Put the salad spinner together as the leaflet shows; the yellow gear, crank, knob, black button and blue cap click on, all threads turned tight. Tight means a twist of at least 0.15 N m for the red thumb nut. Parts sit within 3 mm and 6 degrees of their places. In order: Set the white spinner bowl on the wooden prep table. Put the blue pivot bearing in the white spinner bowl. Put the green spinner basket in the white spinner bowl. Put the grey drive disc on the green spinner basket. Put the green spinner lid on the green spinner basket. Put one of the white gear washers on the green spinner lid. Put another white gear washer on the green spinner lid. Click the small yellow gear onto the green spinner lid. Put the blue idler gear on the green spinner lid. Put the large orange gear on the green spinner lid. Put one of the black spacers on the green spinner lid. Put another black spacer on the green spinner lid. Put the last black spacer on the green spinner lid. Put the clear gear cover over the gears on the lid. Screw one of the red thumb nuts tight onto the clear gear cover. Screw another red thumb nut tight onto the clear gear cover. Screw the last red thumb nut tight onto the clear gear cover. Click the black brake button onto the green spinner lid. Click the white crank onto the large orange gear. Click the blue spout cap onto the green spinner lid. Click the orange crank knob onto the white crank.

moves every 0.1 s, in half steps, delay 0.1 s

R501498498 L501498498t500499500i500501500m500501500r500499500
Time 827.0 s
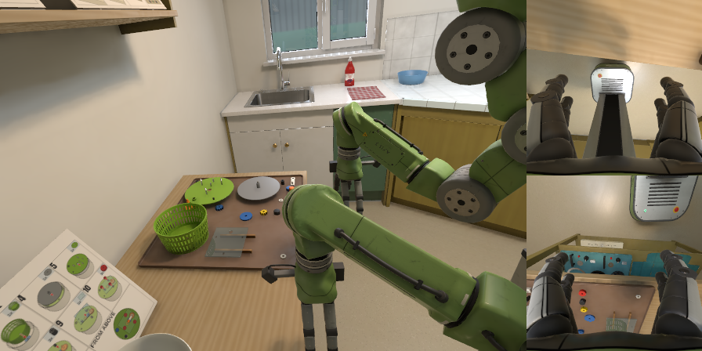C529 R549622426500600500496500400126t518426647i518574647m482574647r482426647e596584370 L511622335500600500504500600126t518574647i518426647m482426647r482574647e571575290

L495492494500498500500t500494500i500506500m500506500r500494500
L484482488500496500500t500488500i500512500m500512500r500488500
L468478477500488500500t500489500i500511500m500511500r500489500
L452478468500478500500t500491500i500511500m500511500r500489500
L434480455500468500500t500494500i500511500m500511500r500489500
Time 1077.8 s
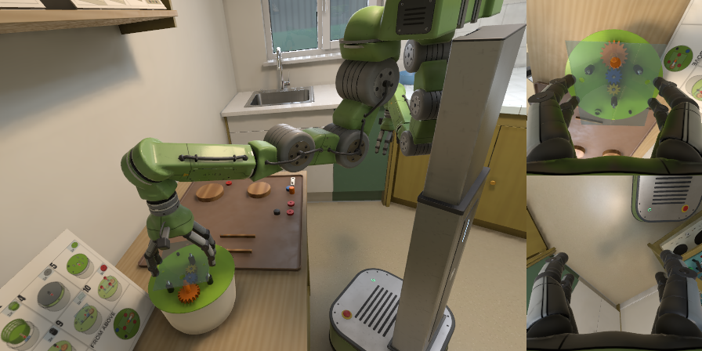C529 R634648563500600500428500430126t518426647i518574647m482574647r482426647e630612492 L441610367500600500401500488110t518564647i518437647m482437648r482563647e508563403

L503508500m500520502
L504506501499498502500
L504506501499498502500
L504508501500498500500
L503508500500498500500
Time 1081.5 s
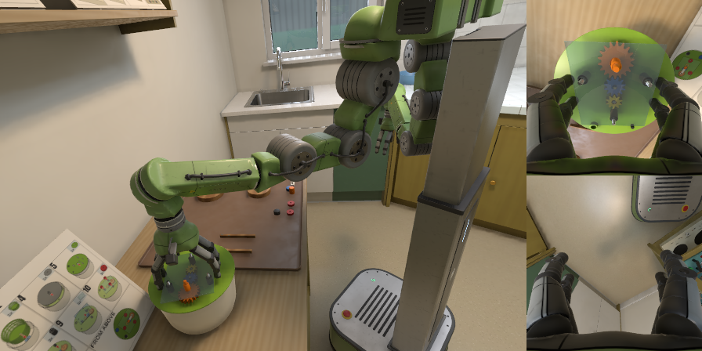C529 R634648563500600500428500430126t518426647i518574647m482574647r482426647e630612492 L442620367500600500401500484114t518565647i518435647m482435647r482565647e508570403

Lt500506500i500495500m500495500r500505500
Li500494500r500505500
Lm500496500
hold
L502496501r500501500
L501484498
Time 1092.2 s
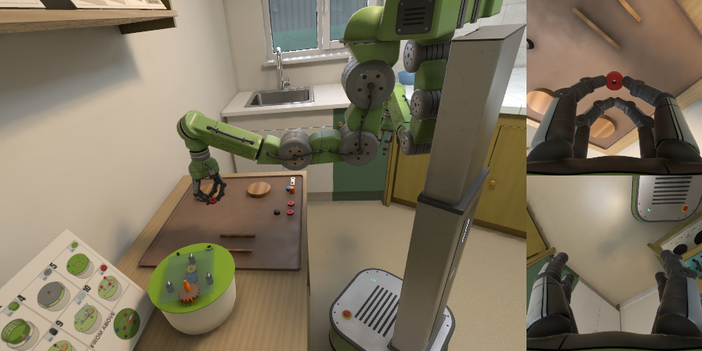C529 R634648564500600500428500430126t518426647i518574647m482574647r482426647e630612492 L441621446500600501415500447019t518518646i518482646m482495646r482506646e514581438

L495482428498426499500
L494480427500426500500
L495482428500426500500
L495482428500426500500
L495480428500426500500
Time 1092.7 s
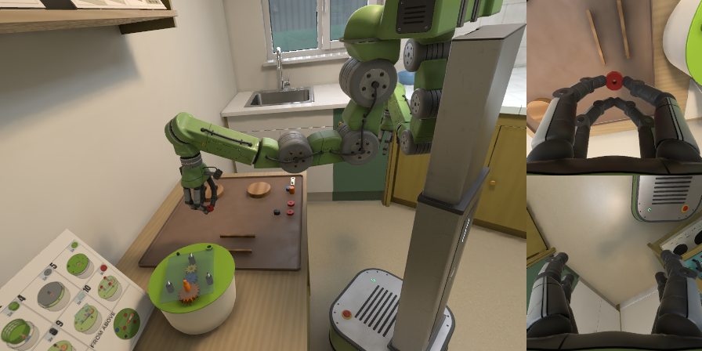C529 R634648564500600500428500430126t518426647i518574647m482574647r482426647e630611491 L439616428500600501467500405019t518517646i518482646m482495646r482506646e512579430

L498482427498426499500
L497482429497426500500
L495484428497426500500
L495482428500426500500
L497482426500426500500
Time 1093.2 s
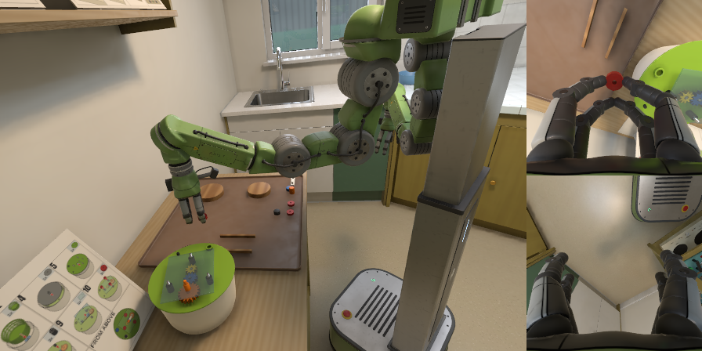C529 R634648564500600500428500430126t518426647i518574647m482574647r482426647e630611492 L438612409500600500534499406019t518518646i518482646m482495646r482506646e509578423

L498484427499426502500
L498486427499426502500
L497486429499426502500
L495486428499426502500
L497486426499426502500t500486494i500518494
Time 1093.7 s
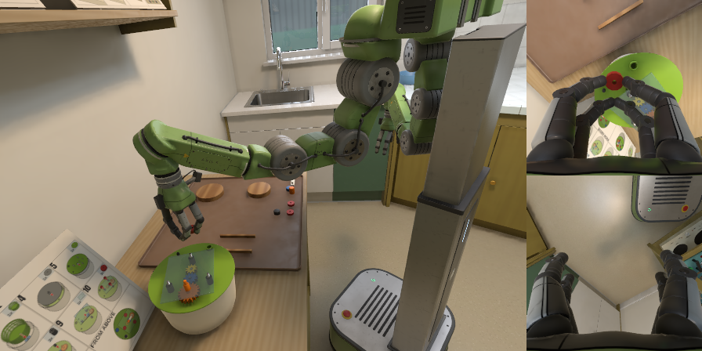C529 R634648563500600500428500430126t518426647i518574647m482574647r482426647e630611492 L436609390500600500585500447019t518518646i518482646m482495646r482506646e505574413

L497488426500426500500
L498490427500426500500
L498490427499426502500i500520492
L497492426499428502500
L497498422499444502500
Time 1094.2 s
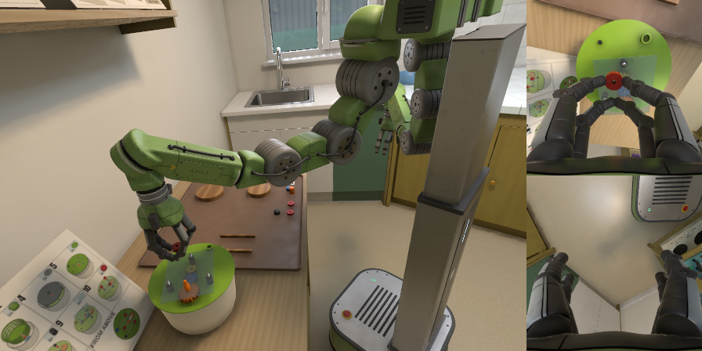C529 R634648563500600500428500430126t518426647i518574647m482574647r482426647e630611492 L435607371501600500599499512019t518517646i518481647m482495646r482506646e500572403

L497502419499464502500
L497512429
L498516444499496502500
L499512470
L503502490
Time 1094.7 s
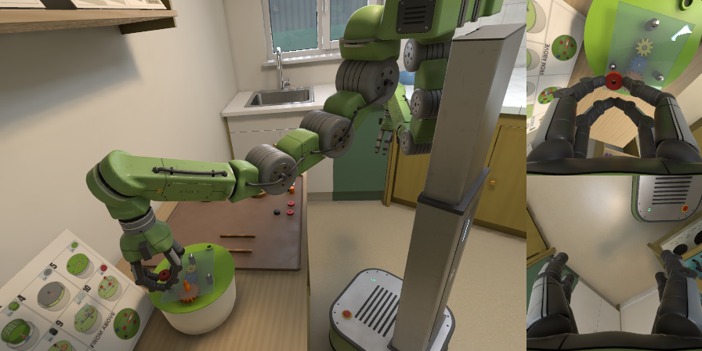C529 R634647563500600500428500430126t518426647i518574647m482574647r482426647e630611492 L434610353501600501594499534019t518517646i518481647m482495646r482506646e496570392

hold
hold
L502498501499500502500
L502498501
L503502500
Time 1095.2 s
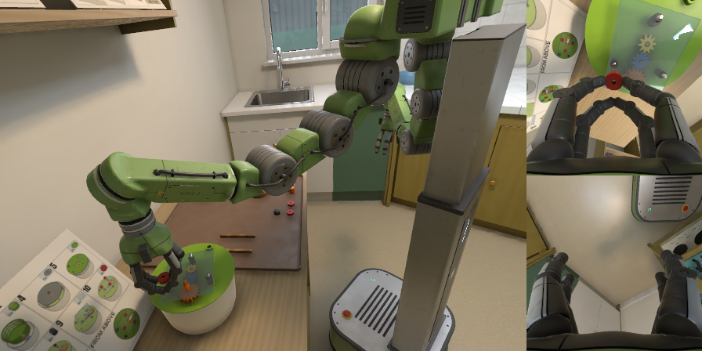C529 R635648563500600500428500430126t518426647i518574647m482574647r482426647e630611492 L433610352500600500594500534019t518517646i518481647m482495646r482506646e496570391

L502508497
L502510497
hold
hold
hold
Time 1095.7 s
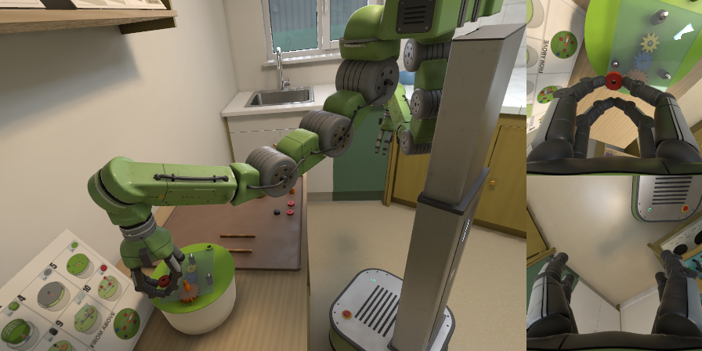C529 R634648563500600500428500430126t518426647i518574647m482574647r482426647e630611492 L433612352500600500594500534019t518517646i518481647m482495646r482506646e496571391

hold
hold
L504498501
L506498502
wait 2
L502496501
hold
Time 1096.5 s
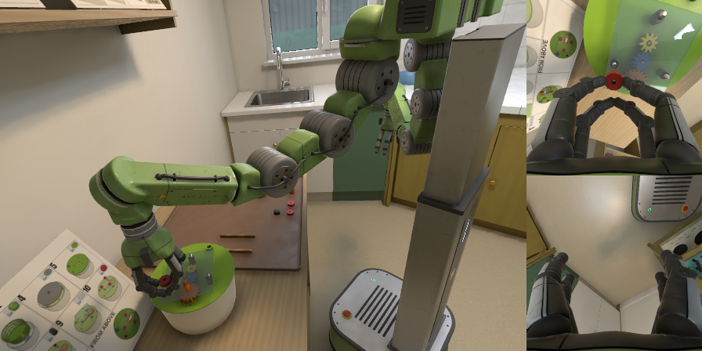C529 R634648563500600500428500430126t518426647i518574647m482574647r482426647e630611492 L434612352500600500594500534019t518517646i518481647m482495646r482506646e496571391

hold
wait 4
L502498504
L501500508
L501500513
L501500513
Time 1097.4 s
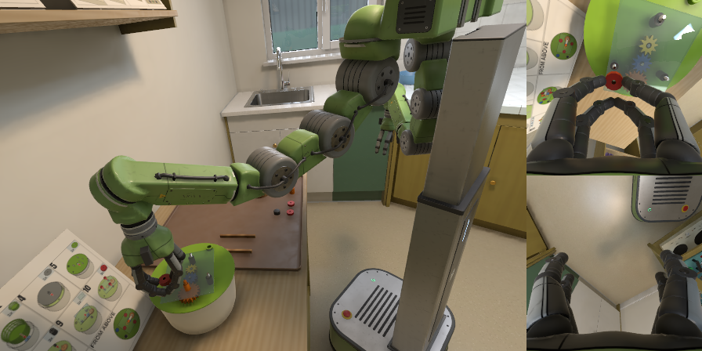C529 R634647563500600500428500430126t518426647i518574647m482574647r482426647e630611492 L433612353500600500594500534019t518517646i518481647m482495646r482506646e496572392

L499500512
L500500510
L500500510
hold
L502500504
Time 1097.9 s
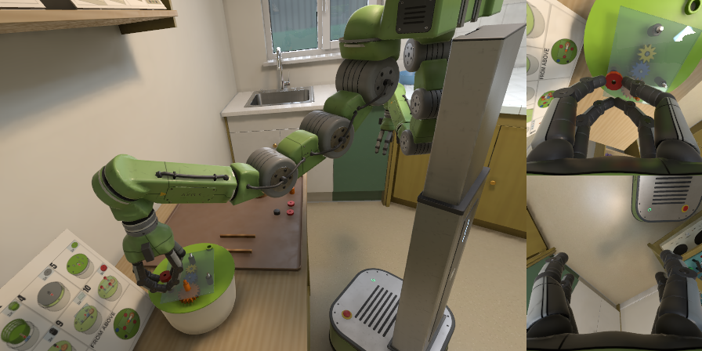C529 R634648563500600500428500430126t518426647i518574647m482574647r482426647e630611492 L432612356500600500594500534019t518517646i518481647m482495646r482506646e496573393

L503504502
L503506502
L502508501
L502508501
L502510501
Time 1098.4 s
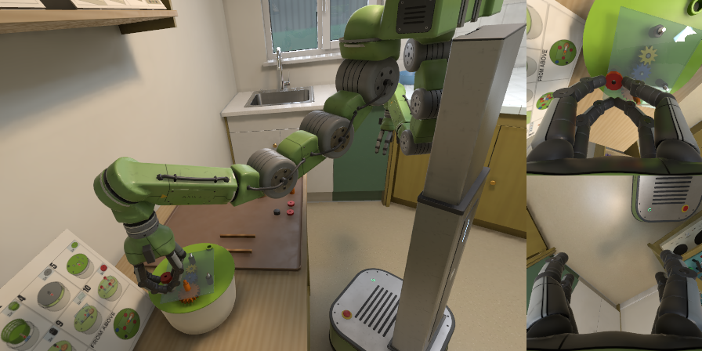C529 R634648563500600500428500430126t518426647i518574647m482574647r482426647e630611492 L432614356500600500594500534019t518517646i518481647m482495646r482506646e496574394

L503508500
L504506501
hold
hold
L503500500500504500500
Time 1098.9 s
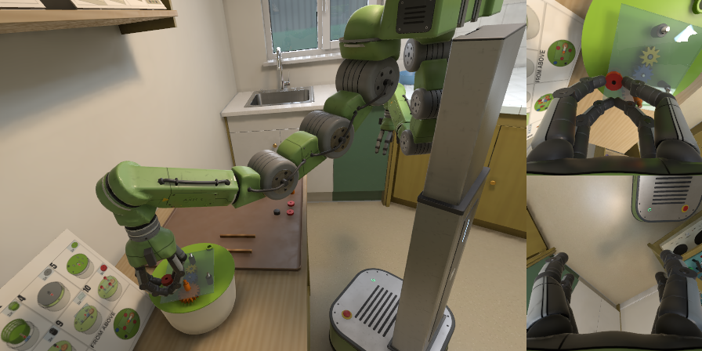C529 R634648563500600500428500430126t518426647i518574647m482574647r482426647e630611492 L432616356500600500594500534019t518517646i518481646m482495646r482506646e496575394

L498500499500530500500
L494500498500562500500
L490500500500588500500
L487500501500604500500
L486500505500612500500
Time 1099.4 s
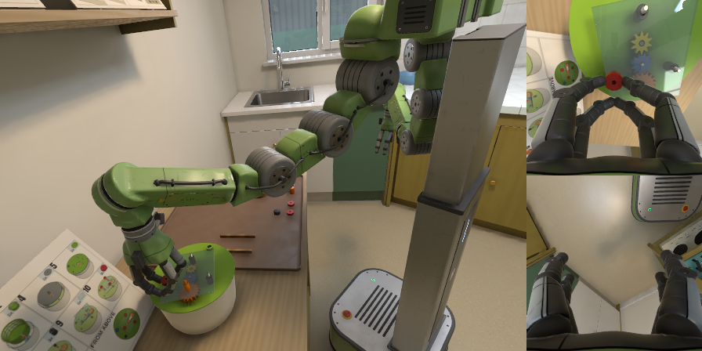C529 R634648563500600500428500430126t518426647i518574647m482574647r482426647e630611492 L430616356500600500599500487019t518517646i518481646m482495646r482506646e495572393

L487500508498614499500
L490500510500614500500
L493500513500614500500
L495500514499614502500
L498500516499614502500
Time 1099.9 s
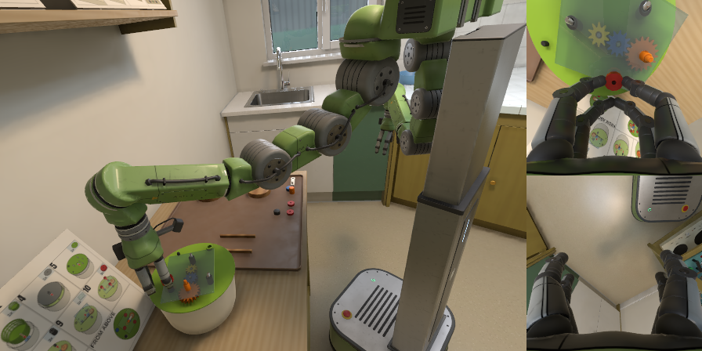C529 R634648563500600500428500430126t518426647i518574647m482574647r482426647e630611492 L427616358501600500541500409019t518517646i518482646m482495646r482506646e493568394

L503500517500614500500
L506500516500614500500
L508500516500614500500
L511500515500612500500t500490496i500516494m500514493r500487493
L512498511500598500500t500497499i500506498m500505498r500495498
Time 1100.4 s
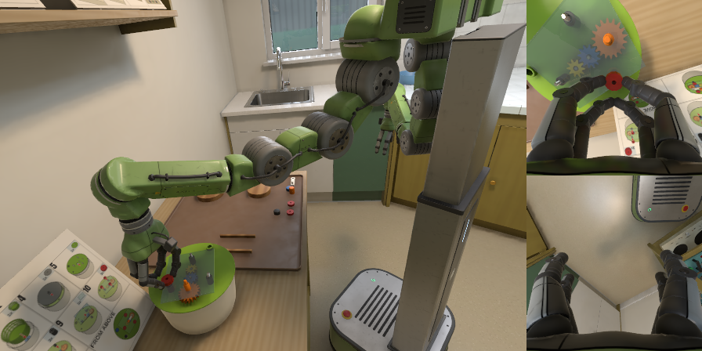C529 R634648563500600500428500430126t518426647i518574647m482574647r482426647e630611492 L427616363500600500443500418019t518517646i518482646m482495646r482506646e494567397

L511498508502580501500t500501500i500499500m500499500r500501500
L508498503502548501500t500501500i500499500m500499500r500501500
Lt500502500i500499500m500498500r500501500
Lt500502500i500498500m500498500r500502500
Lt500505500i500495500m500493500r500507500
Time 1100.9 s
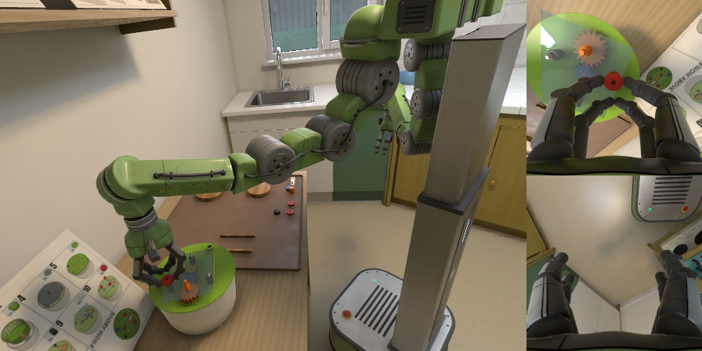C529 R634647563500600500428500430126t518426647i518574647m482574647r482426647e630611492 L428616364500600500412500453024t518519646i518479647m482493646r482508646e496567398

Li500494500m500487500r500513500
Lt500502500i500496500m500487500r500512500
Lt500499500i500501500
L507498497i500503500
L510498490i500504500
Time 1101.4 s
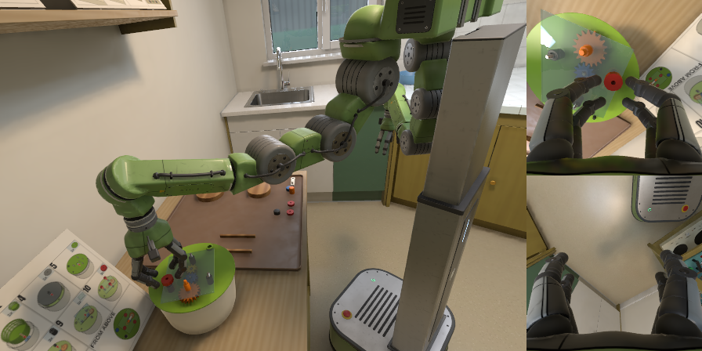C529 R634648563500600500428500430126t518426647i518574647m482574647r482426647e630611492 L428616364500600500412500453032t518523646i518475647m482479646r482521646e496567398

L513498485i500502500
L513496482
L512498487500486500500t500496500i500505500m500504500r500496500
L507498493500458500500
L504498498500428500500t500496501i500505500m500504501
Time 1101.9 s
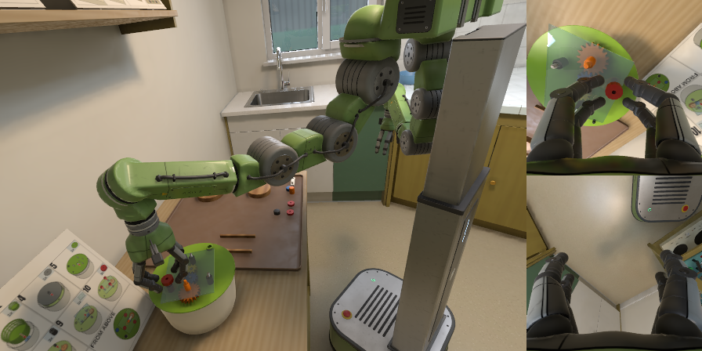C529 R634647563500600500428500430126t518426647i518574647m482574647r482426647e630611492 L431616361500600500415500447025t518520646i518479647m482480646r482520646e497567397

L503496500500404500500t500499500i500501499m500501500
L502498501500392500500t500497499i500506498m500506498r500494499
L502498501500388500500t500498500i500502500m500502500r500499501
L503498500498386499500t500498500i500502500m500503500r500498500
L504498501500386500500t500493498i500508497m500509497r500492497
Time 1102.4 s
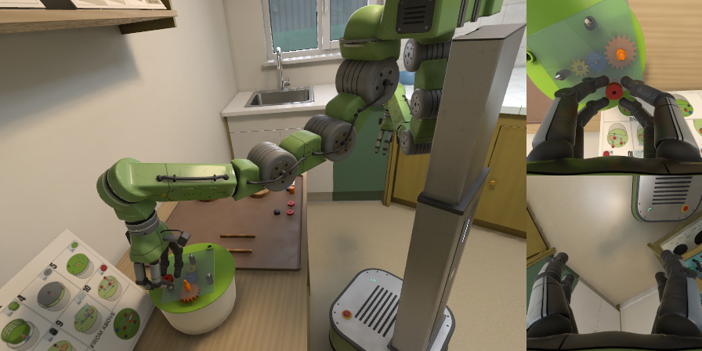C529 R634648563500600500428500430126t518426647i518574647m482574647r482426647e630611492 L431616360500600500489500401015t518516646i518485646m482485646r482516646e497571396

L503498500500386500500t500499500i500502500m500502500r500497500
L503498500500386500500t500501501i500498501m500497501r500501501
L503498500500386500500r500504502
L503498502500386500500m500497501
L503496502500386500500t500501500
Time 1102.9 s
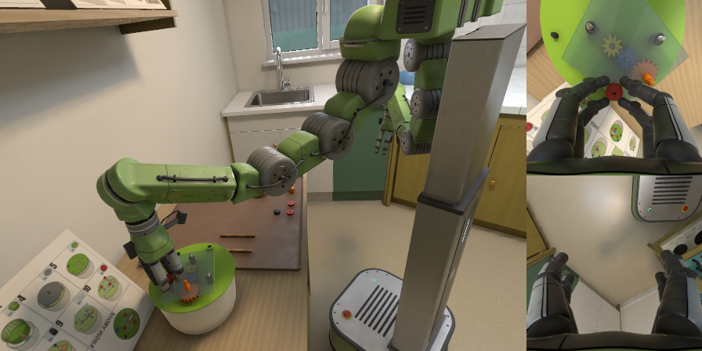C529 R634648563500600500428500430126t518426647i518574647m482574647r482426647e630611492 L431616360500600500579500439013t518515647i518485646m482485646r482514647e496574396

L503498500500386500500r500501500
L503496500500386500500
L504498501500386500500
L503498500499386502500t500495500i500504500m500505500r500495500
L503498500499386502500
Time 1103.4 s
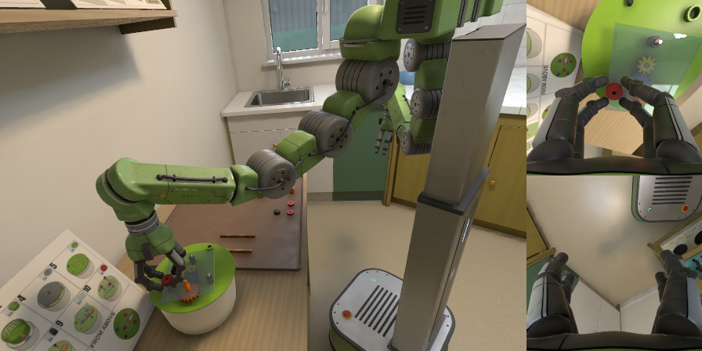C529 R634648563500600500428500430126t518426647i518574647m482574647r482426647e630611492 L431616360501600500593499536015t518515647i518485646m482485647r482515647e495575396

L503498500500392500500t500495500i500504500m500505500r500495500
L502496501500406500500t500495500i500504500m500505500r500495500
L504498501500432500500t500495500i500504500m500505500r500495500
L504498501499466502500t500495500i500504500m500505500r500495500
Lt501500500i500505500m500501500r500496500
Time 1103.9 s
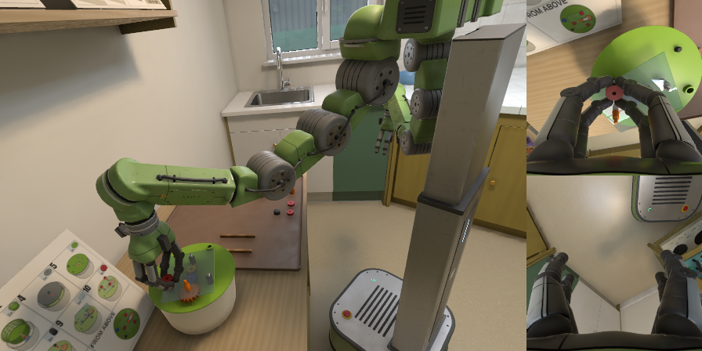C529 R634648563500600500428500430126t518426647i518574647m482574647r482426647e630611492 L431616360501600500540500592001t518508647i518491646m482492647r482508647e495576396

Lt500500499i500505500
Lt500494497i500506497m500509496r500492496
L503498500500514500500t500489495i500512493m500516492r500485492
L503498500500546500500t500485493i500518490m500522489r500480489
L502496501500578500500
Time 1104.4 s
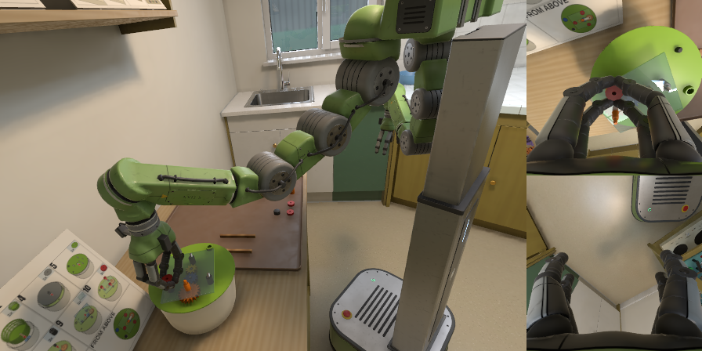C529 R634647563500600500428500430126t518426647i518574647m482574647r482426647e630611492 L431616360500600500545500589000t519506646i518494646m482494646r482505646e495577396

L503496502500604500500
L504496501500618500500
L504496501500622500500t499490495
L503496500500624500500
L503496500500624500500
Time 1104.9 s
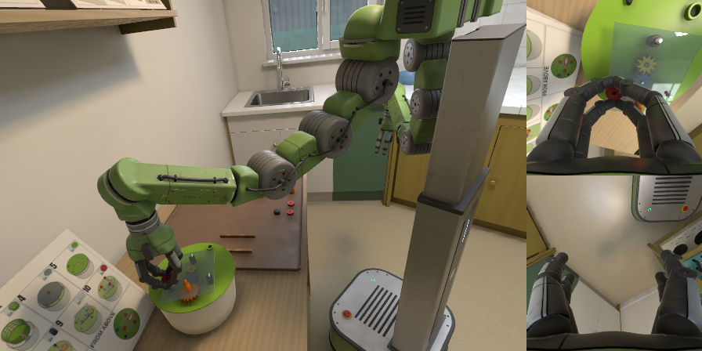C529 R634648563500600500428500430126t518426647i518574647m482574647r482426647e630611492 L431616360500600500599500513000t519502645i518495645m482498645r482504646e496576396

L503496500500624500500t499490495r500481490
L504498501501622498500i500517491
L504496501500622500500
L504496501500622500500m500517491
L503496500500624500500
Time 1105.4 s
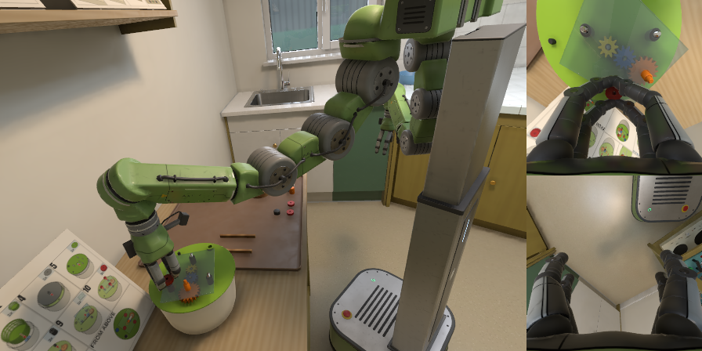C529 R634647563500600500428500430126t518426647i518574647m482574647r482426647e630611492 L431616360500600500556500417000t519501645i518495646m482498645r482504646e496573396

L503496500500624500500
L503496500500622500500r500480489
L504496501500622500500
L504496501500624500500i500517491m500516491r500481490
L504498501500624500500i500518491m500517491r500480489
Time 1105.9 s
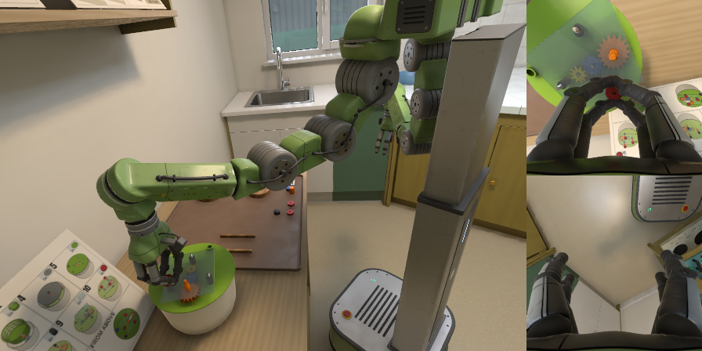C529 R634648563500600500428500430126t518426647i518574647m482574647r482426647e630611492 L431616360500600500452500412000t519501645i518495646m482498645r482505647e497570396

L503496500499622502500
L503496500499622502500
L503498500500624500500t499489494i500518490m500517490
L503496500500624500500
L503496500500622500500
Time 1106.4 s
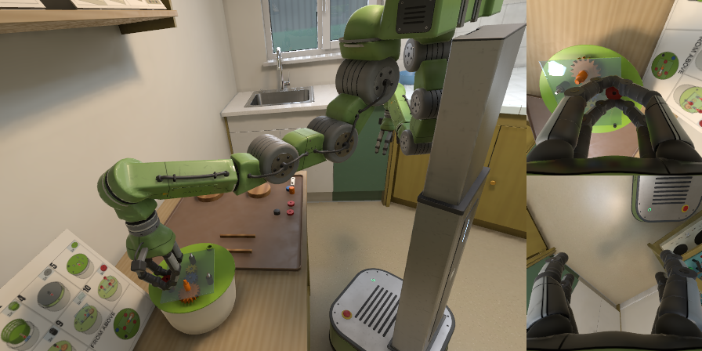C529 R634648563500600500428500430126t518426647i518574647m482574647r482426647e630611492 L431616360500600500400500504000t519501645i518495646m482498645r482505647e498566397

L503496500500622500500r500479489
L503496500500624500500
L504496501502624501500
L504496501502616501500t499492495i500517491m500515492r500480489
L503496500500600500500t499500499i500507496m500504497r500490494e500494500
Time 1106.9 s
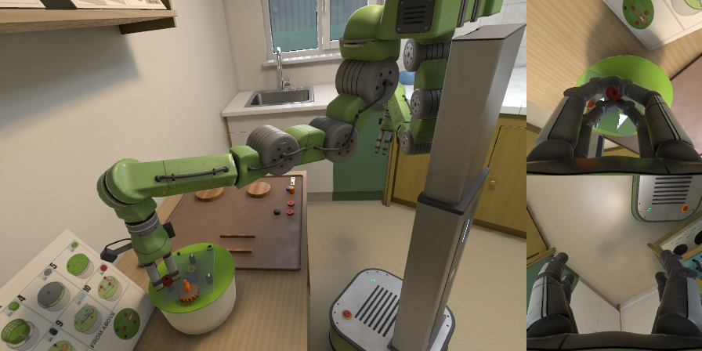C529 R634648563500600500428500430126t518426647i518574647m482574647r482426647e630611492 L431616360500600500458500591000t519501645i518494646m482499645r482506647e498560397

L502496501499572502500t499510501i500495500m500491501r500504498e498508499
L502496501499536502500t499514502i500489502m500486502r500509500
L504498501500512500500t499514502i500488502m500485502r500512501
L504498501t500509501i500492501m500488501r500509501
Lt500502500i500497500m500496500r500503500
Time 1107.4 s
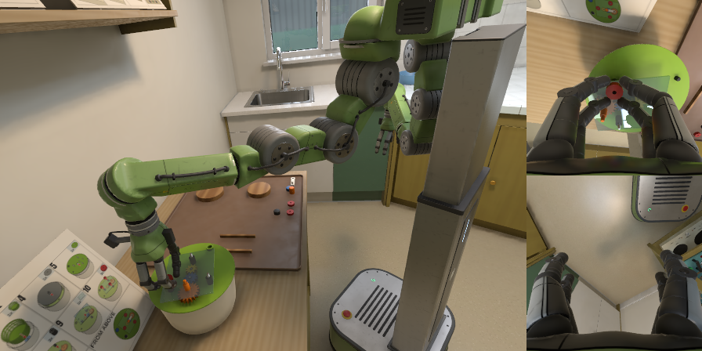C529 R634648563500600500428500430126t518426647i518574647m482574647r482426647e630612492 L431616360500600500500500600014t518515647i518485647m482486646r482514647e498560397

L503498500500484500500
L503498500500454500500i500501500m500502500
L503498500500422500500t500499500
L503498500500398500500
L503498502500384500500
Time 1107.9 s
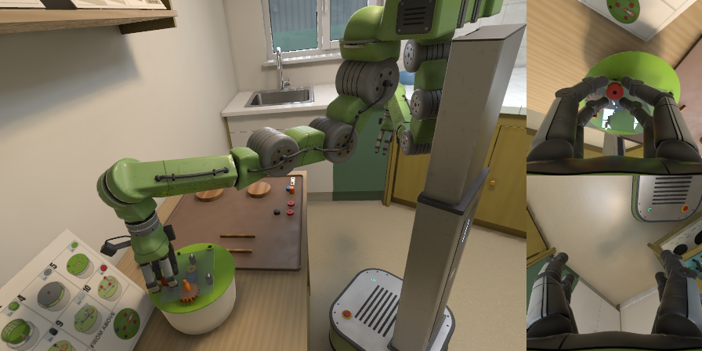C529 R634648563500600500428500430126t518426647i518574647m482574647r482426647e630612492 L431616360500600500462500592015t518516647i518484647m482484646r482516647e498562397

L503498502499380502500
L502498501499378502500
L503498500500378500500
L503498500500378500500
L503498500500380500500
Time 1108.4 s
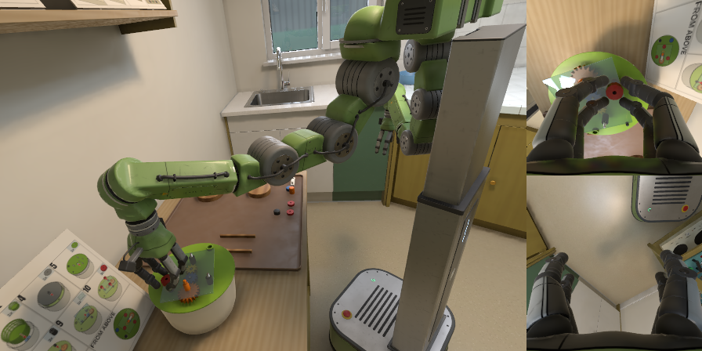C529 R634648563500600500428500430126t518426647i518574647m482574647r482426647e630612492 L431616360500600500400500510015t518516647i518485647m482485646r482516647e497567397

L503498500500380500500
L504498501500378500500
L504498501500378500500
L502498501500378500500
L502498501500380500500
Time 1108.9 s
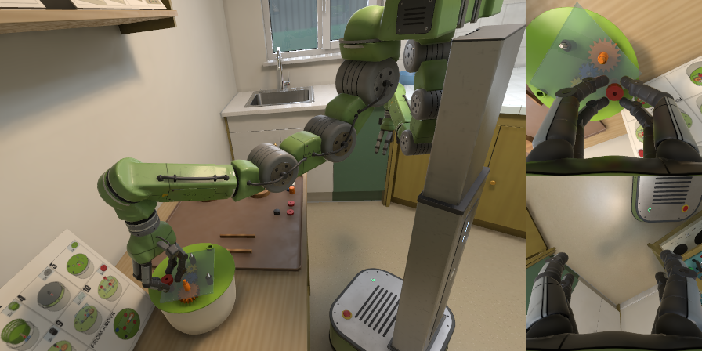C529 R634648563500600500428500430126t518426647i518574647m482574647r482426647e630612492 L431616360500600500445500416015t518516647i518485647m482485646r482516647e497571396

L502498501500380500500
L503498500500378500500
L503496500500378500500
L504496501500380500500
L504498501500380500500
